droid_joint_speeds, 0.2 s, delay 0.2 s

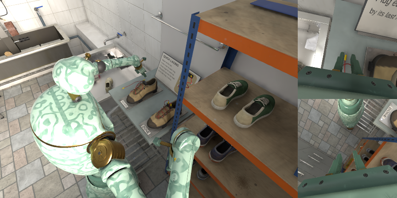R joints 124 96 -91 132 -126 151 -154, 236 -423 289, -12 12 -99, 71 71 -1, 34. L joints 71 38 -70 49 89 -67 -154, 651 358 54, 40 -2 -92, -5 -100 0, 21. Torso joints 337. Base. Camera 28 -574 974, 39 54 -74, 80 -60 -2

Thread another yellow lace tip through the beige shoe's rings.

[0.00, 0.01, 0.00, 0.00, 0.00, 0.01, -0.01, 0.69, 0.19, 0.03, -0.10, 0.17, 0.21, -0.81, 1.75, 0.81, 0.000, 0.000, 0.000, 0.00]
